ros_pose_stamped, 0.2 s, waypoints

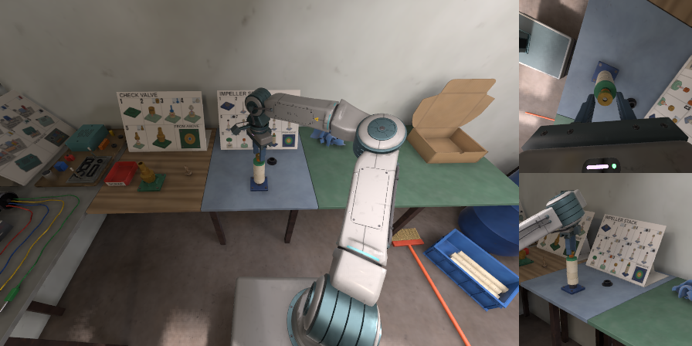R 593 158 989, 1 0 -100, 86 51 1, 39. Camera 3 151 1525, 67 1 -74, 1 -100 0
pose: {position: {x: 0.5927, y: 0.1582, z: 0.9888}, orientation: {x: 0.496, y: 0.868, z: 0.002, w: 0.004}}
gripper: {position: 0.0389}

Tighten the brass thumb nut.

pose: {position: {x: 0.5928, y: 0.1572, z: 0.9887}, orientation: {x: 0.280, y: 0.960, z: 0.003, w: 0.004}}
